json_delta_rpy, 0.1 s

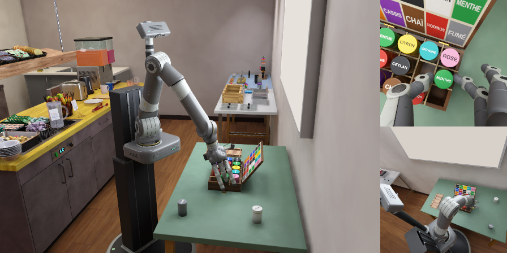R 508 117 73, 24 23 -94, 72 -70 1, 42, tips 0 -34 176, 30 95 176, 0 32 178, -30 98 175. Base. Camera 1391 -1097 864, -64 70 -33, 74 67 -3

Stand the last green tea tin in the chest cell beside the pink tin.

{"arm": {"position": {"x": 0.0, "y": 0.0, "z": 11.6}, "grip": 0.35, "thumb": {"thumb_x": 0.0, "thumb_y": -3.6, "thumb_z": 0.0}, "index": {"index_x": 0.0, "index_y": 13.0, "index_z": -6.9}, "middle": {"middle_x": 0.0, "middle_y": 3.7, "middle_z": 0.0}, "ring": {"ring_x": 0.0, "ring_y": 14.4, "ring_z": -8.0}}}
